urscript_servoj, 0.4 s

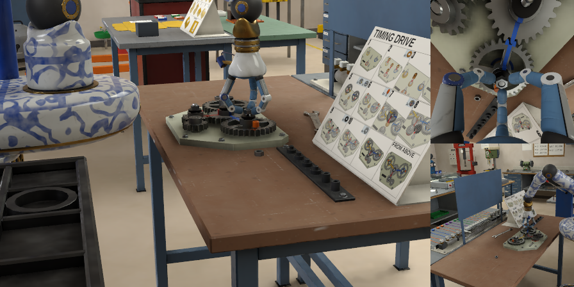R joints -41 49 -44 111 51 42 -33, 492 56 65, 0 0 -100, 100 -1 0, 26, tips 0 -21 133, 18 10 132, -19 11 133. Torso joints 579. Base. Camera 71 -1472 452, 21 94 -28, 97 -22 -3
servoj([-0.7212, 0.8532, -0.7619, 1.9335, 0.8915, 0.7305, -0.5724])
rq_move(208)
set_thumb([0.000, -0.021, 0.133])
set_index([0.018, 0.010, 0.132])
set_middle([-0.019, 0.011, 0.133])
set_torso([0.579])
set_base([0.000, 0.000, 0.0000])

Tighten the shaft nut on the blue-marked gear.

servoj([-0.5748, 0.7626, -0.5665, 1.9362, 0.6768, 0.6355, -1.3378])
rq_move(207)
set_middle([-0.018, 0.011, 0.132])
set_torso([0.578])
